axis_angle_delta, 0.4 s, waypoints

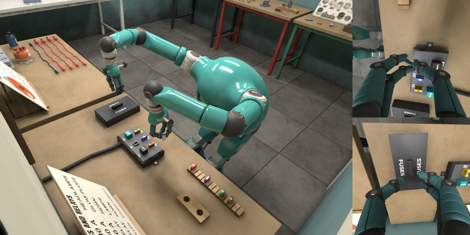R 562 -254 952, -1 8 -100, -17 98 8, 27, tips 0 -23 146, 12 22 147, -12 22 147. L 517 118 928, -15 6 -99, 98 13 -14, 0, tips 0 8 143, 12 -15 146, -12 3 142. Base. Camera 906 717 1641, -46 -60 -65, -82 57 6

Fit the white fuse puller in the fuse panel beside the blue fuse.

right position: 0.0 0.0 0.0; gripper: 2.7; thumb: 0.0 0.0 0.0; index: 0.0 0.0 0.0; middle: 0.0 0.0 0.0
left position: 5.3 -4.8 0.1; rotation: -0.02 0.03 1.00 16.5; thumb: 0.0 -2.2 -1.3; index: 0.0 2.8 -1.4; middle: 0.0 1.2 -0.7
base: 0.0 0.0 0.0
